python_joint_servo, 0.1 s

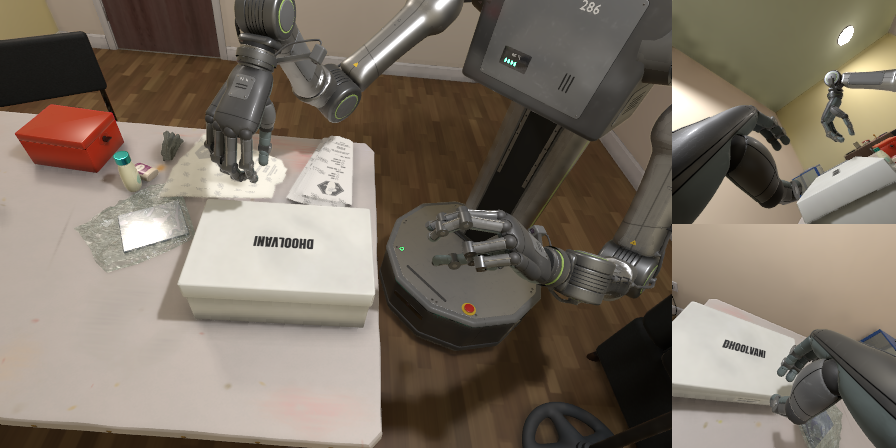R joints 53 13 92 30 -105 -3, 751 -151 925, -2 2 -100, 87 50 -1, 30, tips 18 32 148, 25 80 149, 5 80 149, -15 80 145, -33 82 130. L joints 6 16 120 82 -31 -49, 606 164 911, 71 -62 -34, -27 21 -94, 60, tips 18 -17 148, 28 -95 149, 8 -94 149, -12 -48 79, -26 -47 71. Torso joints 609. Camera 997 336 1367, -46 -49 -74, -78 62 7
right.servo_j([0.929, 0.230, 1.602, 0.525, -1.832, -0.060])
right.gripper.move(0.030)
right.move_thumb(0.018, 0.032, 0.148)
right.move_index(0.025, 0.080, 0.149)
right.move_middle(0.005, 0.080, 0.149)
right.move_ring(-0.015, 0.080, 0.145)
right.move_little(-0.033, 0.082, 0.130)
left.servo_j([0.099, 0.271, 2.102, 1.437, -0.546, -0.860])
left.gripper.move(0.060)
left.move_thumb(0.018, -0.017, 0.148)
left.move_index(0.028, -0.095, 0.149)
left.move_middle(0.008, -0.094, 0.149)
left.move_ring(-0.012, -0.048, 0.079)
left.move_little(-0.026, -0.047, 0.071)
torso.move(0.609)

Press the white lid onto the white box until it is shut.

right.servo_j([0.977, 0.141, 1.481, 0.427, -1.757, -0.090])
right.move_middle(0.005, 0.081, 0.149)
right.move_little(-0.033, 0.083, 0.130)
left.servo_j([0.112, 0.345, 2.122, 1.436, -0.511, -0.786])
left.move_index(0.028, -0.094, 0.149)
left.move_ring(-0.012, -0.048, 0.078)
left.move_little(-0.025, -0.047, 0.071)
